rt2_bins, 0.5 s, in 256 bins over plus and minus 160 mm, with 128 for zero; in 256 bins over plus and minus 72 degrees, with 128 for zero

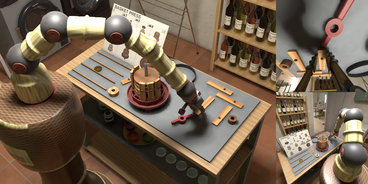R 471 -611 40, 46 -9 -88, 21 98 1, 29. Base. Camera -622 -974 1315, 59 39 -71, 49 -87 -7

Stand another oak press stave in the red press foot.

0 132 135 158 127 132 130 217 128 128 128
